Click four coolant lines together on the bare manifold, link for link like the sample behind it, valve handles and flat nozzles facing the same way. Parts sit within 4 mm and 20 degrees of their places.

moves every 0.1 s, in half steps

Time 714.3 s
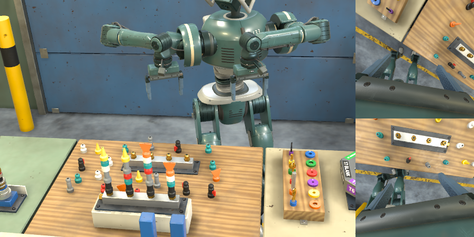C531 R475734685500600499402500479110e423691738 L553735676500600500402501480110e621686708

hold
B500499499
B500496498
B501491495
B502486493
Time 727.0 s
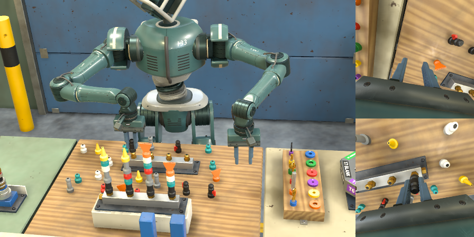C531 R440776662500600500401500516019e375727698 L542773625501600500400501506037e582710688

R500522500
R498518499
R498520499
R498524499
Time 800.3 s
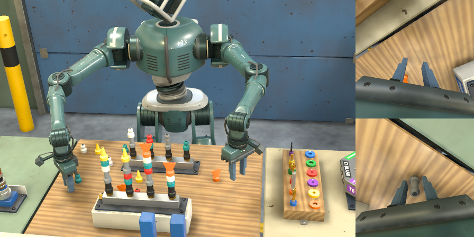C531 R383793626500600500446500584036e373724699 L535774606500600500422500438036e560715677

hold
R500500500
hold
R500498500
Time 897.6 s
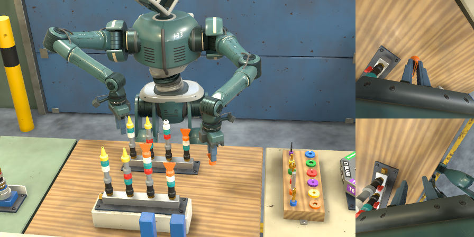C531 R428773689500600500455500589036e370687724 L514773636500600500530500405011e557715698

L454404524500526500500
L446410529500524500500
L439416534502524501500
L432422537502524501500
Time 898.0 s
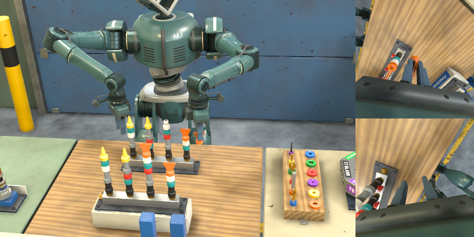C531 R428773689500600500455500589036e370687724 L503754642499600500513500401011e554706698

L430426538500524500500
L424432539500526500500
L420438542500526500500
L416444546500526500500e451464497
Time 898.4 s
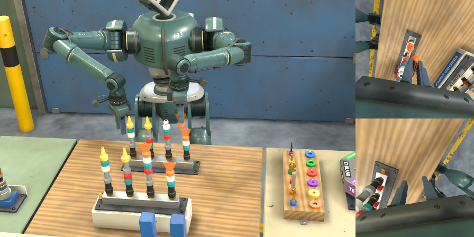C531 R428773689500600500455500589036e370687724 L487740651500600500494500400011e547699697

L425454542500522500500e453470498
L436468535500518500500e459480499
L458484522502510501500e470490499
L481492510502504501500
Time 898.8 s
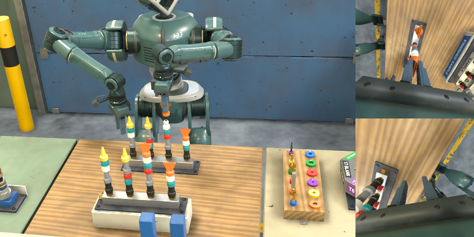C531 R428773689500600500455500589036e370687724 L475734657500600500484500401011e538694697

hold
hold
hold
L501520498500500500495
L503538499
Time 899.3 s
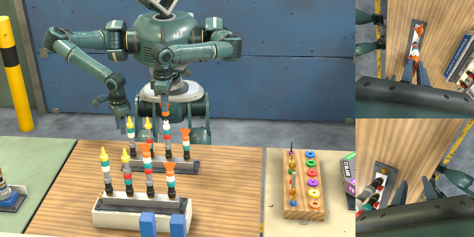C531 R428773689500600500455500589036e370687724 L475735657500600500483500401011e538694697

L503542499
L501532498
L498528499
L500524500
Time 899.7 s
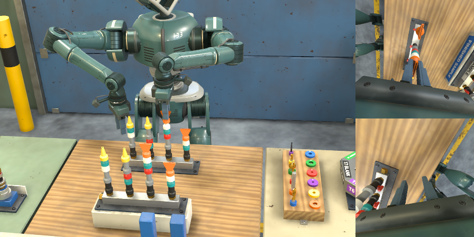C531 R428773689500600500455500589036e370687724 L475743657499600500483500401011e539698696

L502520501
L502524501
L500530500
L501534498
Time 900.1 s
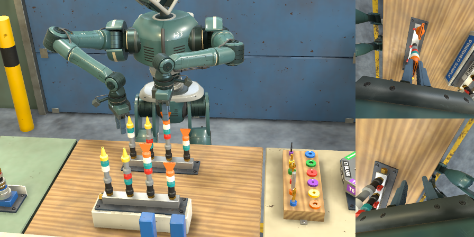C531 R428772689500600500455500589036e370687724 L475743658499600499483499401011e540699696

L501534498
L501532498
L501516498
L501500498
